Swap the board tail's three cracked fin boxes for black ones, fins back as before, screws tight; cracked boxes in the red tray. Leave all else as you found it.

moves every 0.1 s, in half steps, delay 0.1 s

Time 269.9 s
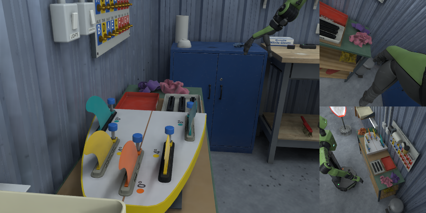C522 R621566594500600500413500550096t515488623i521606624m504606625r487607622e682456579

hold
E490501
E466503
E433505
E401508
E380510
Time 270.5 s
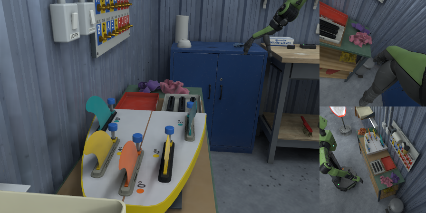C522 R621566594500600500413500550096t515488623i521606624m504606625r487607622e682456579

E375510
E387509
E414507
hold
hold
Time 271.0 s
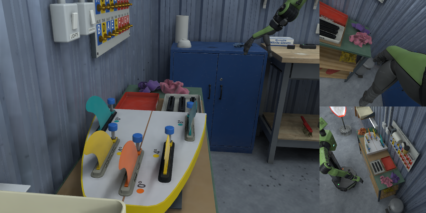C522 R621566594500600500413500550096t515488623i521606624m504606625r487607622e682456579

hold
hold
hold
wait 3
Ri499500500m500490500r500497501
Ri497500500m500466493r500476499
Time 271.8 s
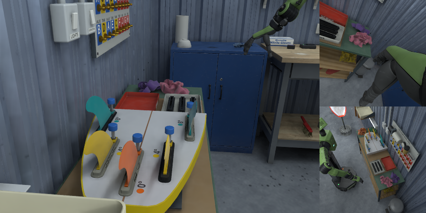C522 R621566594500600500413500550096t515488623i521606624m504606625r487607622e682456579

Ri495500500m501446471r501442481
Ri495500500m502453457r502442455
Rm501476463r503465451
Rm501493482
Rm501498493
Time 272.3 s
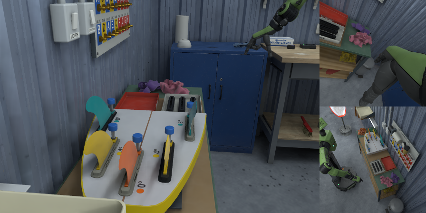C522 R621566594500600500413500550072t515488623i515605624m506544579r490539572e682456579

Rm500499495r500500495
Rm500500496r500501496
hold
hold
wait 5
R510496507499512509500t500502501i500494502
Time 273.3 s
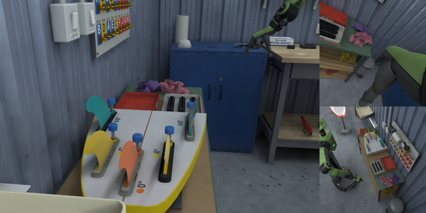C522 R621566594500600500413500550072t515488623i515605624m506544574r490540566e682456579

R520494513496526517500t500510501i500484500
R530492520495538525500t500512501i500484498
R532490524493546532500t500513501i500489494
R530490523492550533500i501488483
R527492521492550533500i501489486
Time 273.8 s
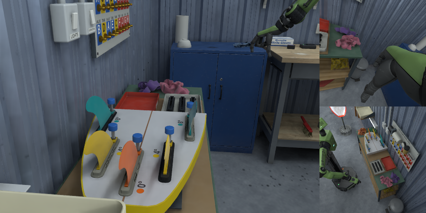C522 R626564598482598498430489571050t515500626i515587622m506544574r490540566e700464579

R524494521492550533500t500501497i501491491
R523496520492550533500t500505493i501491498
R521496519493550532500t501510485i501494500
R518498519492552530500t501510484i501494500
R515502517490552529500t500509489i500496500
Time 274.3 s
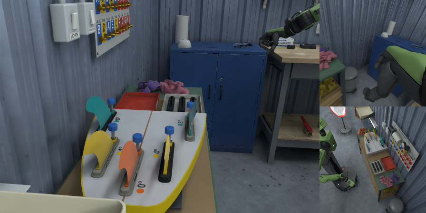C522 R631562604454589507476480595031t516511618i517570608m506544574r490540566e723487571

R510506517490552529500t500509495
R510510517488552528500t501511499
R508512517487554527500t500502499i501496498r500500499
R503514517484554523500t501509497i503487494m500500497r500500497
R500516514484554520500t501502500i500501500m501500500r500499500
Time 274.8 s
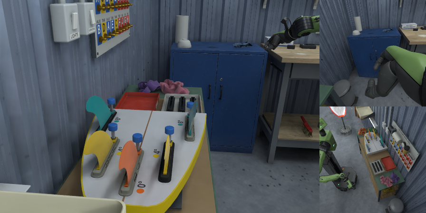C522 R634564609439576524528492596015t517525607i517566608m506543574r490540566e728515559

R499518512481554518500t501502501i499505502m500500501r500500501
R498522511479554517500
R496522509477554513500
R494520506476552508500
R493516503476544503500
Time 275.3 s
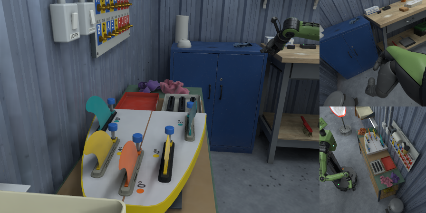C522 R634569613444572540570516569012t518528607i518566608m506543574r490540566e712538549

R494512501482534502500
R499504502490518501500
R502500501
hold
R501500498500500500500
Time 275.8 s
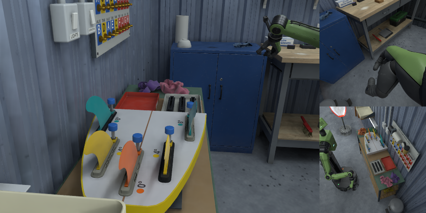C522 R633572613453577543585526546012t518528607i518566608m506543574r490540566e698544548

hold
B500500505
B500500513
B500500523
B500500532
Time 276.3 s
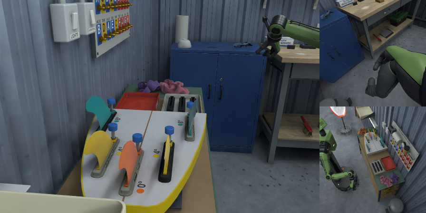C522 R631572612452577543584526548012t518528607i518566608m506543574r490540566e697544549

R497500500 B500500540
B500500548
R498498499 B500500556
R498498499 B500500562
B500500568
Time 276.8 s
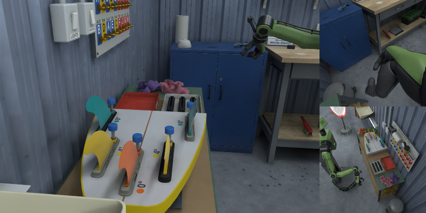C522 R606572603446577534575526560012t518528607i518566608m506543574r490540566e681544551

R499500499 B500500572
R499500498 B500500577
B500500580
R499500498 B500500582
B500500582
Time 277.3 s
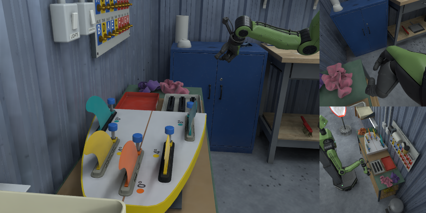C522 R567572578439577518556526579012t518528607i518566608m506543574r490540566e654544548

B500500582
B500500581
B500500578
B500500575
B500500571
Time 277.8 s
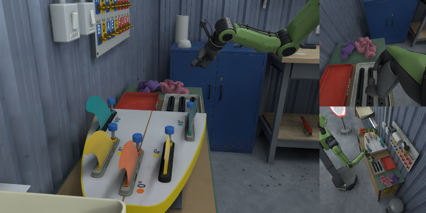C522 R534572539436577499530526592012t518528607i518566608m506543574r490540566e626544537

B500500566
B500500559
B500500551
B500500544
R502500502 B500500536
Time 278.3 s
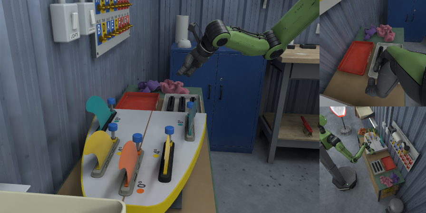C522 R517572503438577484508526596012t518528607i518566608m506543574r490540566e607544523

B500500527
B500500517
B500500508
B504500502
B515500500
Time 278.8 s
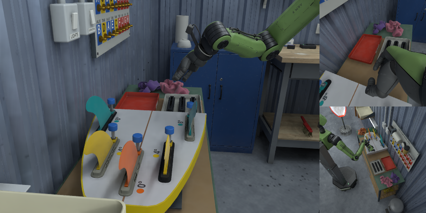C522 R513572489440577479499526597012t518528607i518566608m506543574r490540566e601544516

B528500500
R492504495 B541500500
R492504495 B551500500
B558500499
B562500499
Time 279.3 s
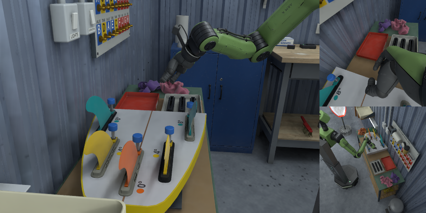C522 R499572480440577479499526597012t518528607i518566608m506543574r490540566e587544508

B563500500
R500500500 B560500500
B555500500
B547500500
B538500500
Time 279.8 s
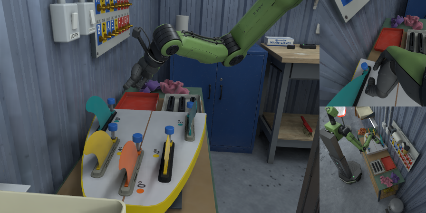C522 R471572463440577479499525597012t518528607i518566608m506543574r490540566e560544491

B525500500
B511500500
B502500495
B499500485
B500500472
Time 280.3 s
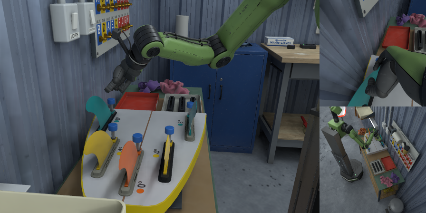C522 R462572457440577479499525597012t518528607i518566608m506543574r490540566e550544485

B500500460
R498502500 B500500449
B500500440
R504498504 B500500433
B500500427
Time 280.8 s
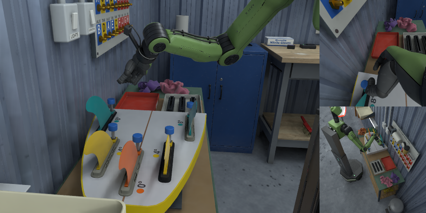C522 R470572483437577489514525596012t518528607i518566608m506543574r490540566e561544496

B500500423
R500500500 B500500422
B500500423
B500500426
B500500431
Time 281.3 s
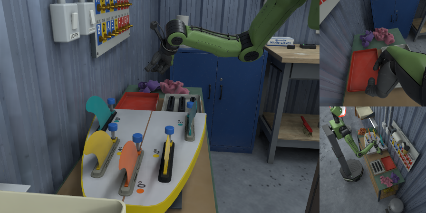C522 R497572528437577509543525587012t518528607i518566608m506543574r490540566e591544513

B500500439
B500500448
R499500498 B500500458
B500500469
B500500482
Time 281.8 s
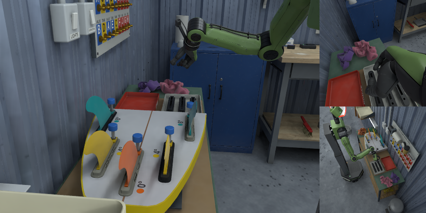C522 R520572550440577521559525577012t518528607i518566608m506543574r490540566e606544517

R497498499
hold
hold
hold
hold
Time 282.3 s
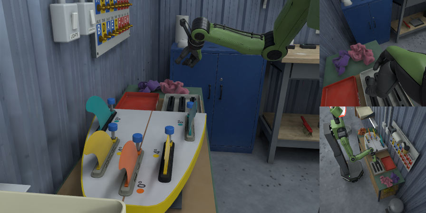C522 R524572553440577522561525575012t518528607i518566608m506543574r490540566e609544518

R500502500
R500512500e500514500
R499530498e500530500
R499544498e502542499
R500552500e502546499
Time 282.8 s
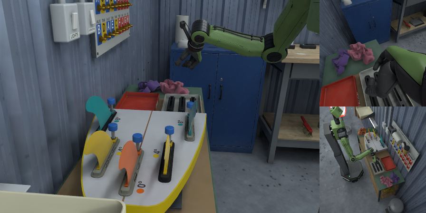C522 R524577553440577522561526575012t518528607i518566608m506543574r490540566e609549517

R500552500e502546499
R499544498e500544500
R499528498e497538502
hold
hold
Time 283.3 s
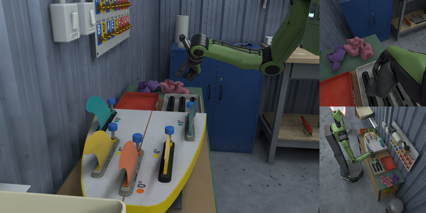C522 R524587553440577522561526575012t518528607i518566608m506543574r490540566e609559517

hold
hold
hold
R491514511492514496500
R480528523483530492500
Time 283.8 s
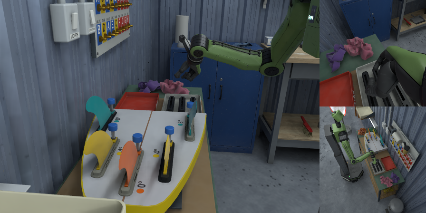C522 R524588553441577523562526574012t518528607i518566608m506543574r490540566e609559518

R470538530475544488500
R468542531470550484500
R473536525471548481500
R482530517469544480500
R489528509472540480500
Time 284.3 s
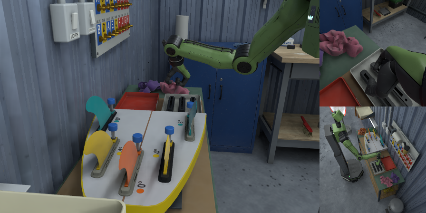C522 R517598560462590522589529536012t518528607i518566608m506543574r490540566e583556513

R494528502474536483500
R510530486477532480500
R525530466476530475500
R544522444476528468500
R555514434478524464500
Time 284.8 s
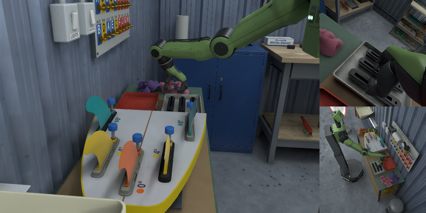C522 R520606555486599508599514501012t518528607i518566608m506543574r490540566e561541511

R541526451486514476500
R522538476496506491500
R507528493
R502510499
hold
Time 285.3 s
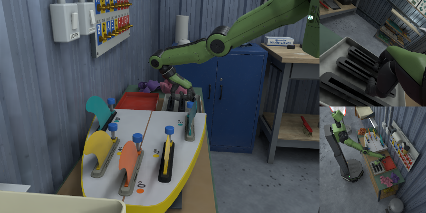C522 R528612547501600501600499491012t518528607i518566608m506543574r490540566e557539508

R500500500500500500500
R500500500
R500500500
R503510501
R506520501501498502500
R504524499504498502500
R502524499505500504500
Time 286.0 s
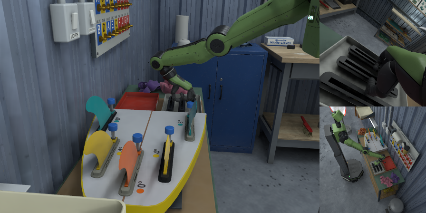C522 R528615547500600501600500491012t518528607i518566608m506543574r490540566e557540508

R500516500
R502516499
hold
Ri499502502
Rt500505500i500498502
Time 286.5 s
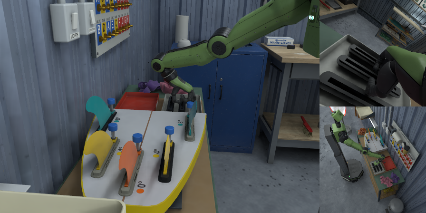C522 R529616547500600503600501491012t518528607i518565606m506543574r490540566e558541508

Ri500497502
Rt500505500
Rt500502500i499502502
Rt500501498i500499500m500500499r500500499
Rt500502498m500500497r500500497
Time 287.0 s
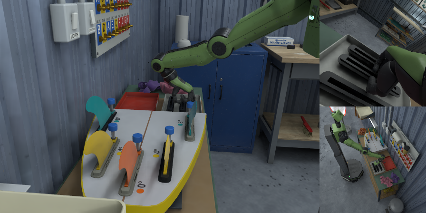C522 R529616546500600503600501491006t518531607i518561606m506543574r490540566e558541508

Rt500503498i500497500
Rt500504498m500500497r500500497
Rt500505498i500497500m500500497r500500497
Ri501496499m500500497
Rt501506497i501495499m500500497r500501498
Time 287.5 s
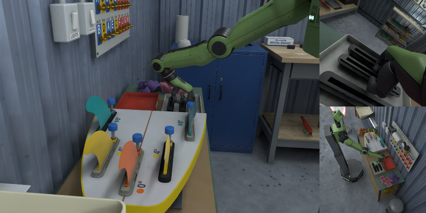C522 R528616547499600503600501491006t518531607i518560606m506544570r490540562e558541508

R500512500
R498498501499500498500t501507496i501494498m500500497r500501498
R498482501498500497500
R497466502495500496500t500509496i501491496m500501498r500501498
R495458503492500496500
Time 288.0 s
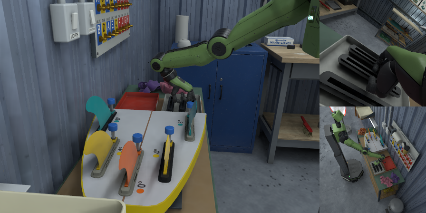C522 R529614546501600502600499491005t518532606i519561607m506544566r490542559e558541508

R492458506487494499500t500509496m500501498r500501498
R486460512483484504500
R472466519485466513500
R458474523488450522500
R455476516492442524500
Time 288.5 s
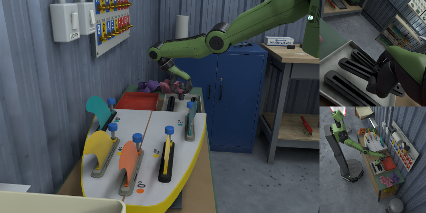C522 R523603549497599490599504510006t518532607i518560607m506545563r490543556e558538511

R457474505497440524500
R461472492500440522500
R464472486501438519500
R468470478500436514500
R472466468502438513500
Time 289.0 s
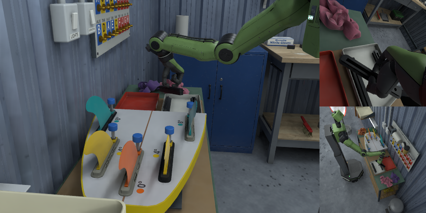C522 R513597549486598483580521556006t518532607i518560607m506545563r490543556e566547510

R476464461502438511500
R479464454503436508500
R483464449503436508500
R487464444504436507500
R490462439506436506500
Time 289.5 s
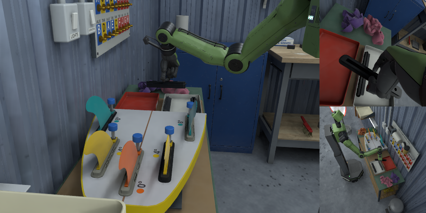C522 R508587538489597477532525591006t518532607i518560607m506545563r490543556e574555507

R494462434508436504500
R497462430508436504500
R499462426508436504500
R501460422511436505500
R504458420511438505500
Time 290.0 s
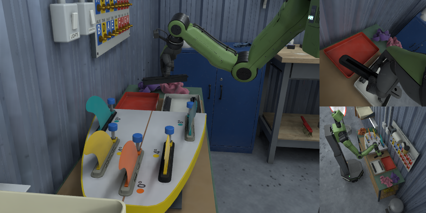C522 R507577521498598481473518595006t518532607i518560607m506545563r490543556e580562502

R508456415512438507500
R510456411513438508500
R513454407513438513500
R515452408514442514500
R516456420512452514500
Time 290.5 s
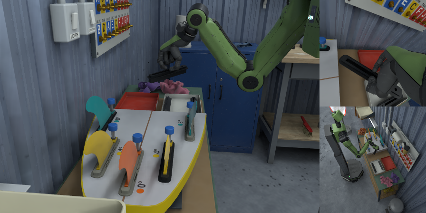C522 R510565499497600492424503565006t518532607i518560607m506545563r490543556e582568491

R511464437508464512500
R504480463504480507500
hold
R501502497
hold
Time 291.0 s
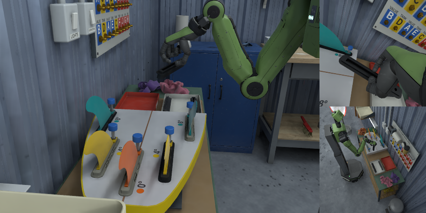C522 R512557486490599498410492542006t518532607i518560607m506545563r490543556e582570482

hold
B500500504
B500500512
Rt500510495i502491495r500500499 B500500521
B500500530
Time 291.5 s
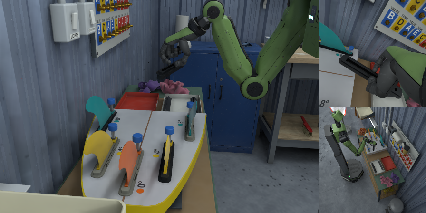C522 R512557485490599497409492541006t518532607i518560607m506545563r490543556e581570481

R499498498 B500500538
R499498498500500500500 B500500546
R499500498 B500500553
B500500559
R499500498 B500500565
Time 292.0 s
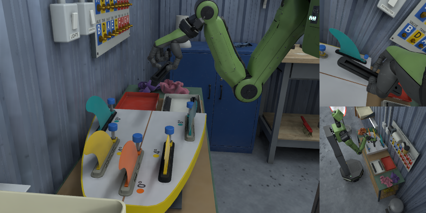C522 R502557464491599495403492524006t517532607i519560607m506545563r490543555e570570471

B500500569
B500500574
B500500578
B500500581
B500500583
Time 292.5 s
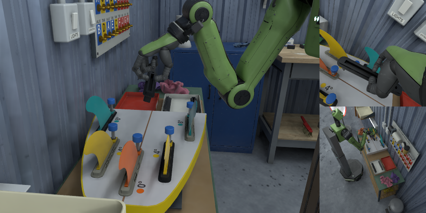C522 R495557433492599493400492500006t517532607i519560607m506545563r490543555e560570458

B500500584
B500500583
B500500582
B500500580
B500500578
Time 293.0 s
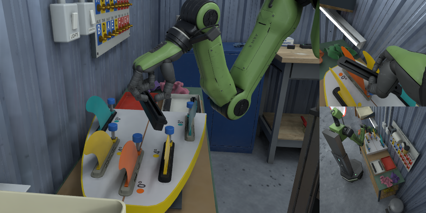C522 R497557393495599491405492470006t517532607i519560607m506545563r490543555e551570436

B500500574
B500500569
B500500564
B500500558
B500500551
